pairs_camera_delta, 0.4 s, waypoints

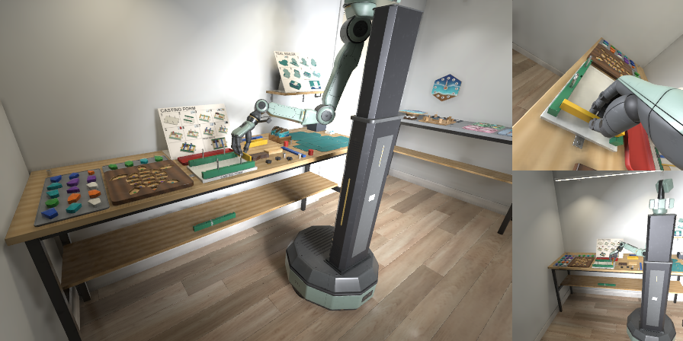R -75 -98 1289, -2 94 34, -86 15 -48, 5, tips 19 42 149, 31 65 150, 8 67 150, -13 52 67. Base. Camera 488, 1 -92 -39

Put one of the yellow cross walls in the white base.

position x=+0 y=+2 z=+1 grip=-5 thumb thumb_x=+3 thumb_y=+18 thumb_z=-6 index index_x=-3 index_y=-11 index_z=-4 middle middle_x=-1 middle_y=-8 middle_z=-4 ring ring_x=+0 ring_y=+0 ring_z=+0 | base forward=+0 left=+0 turn_left=+0.0
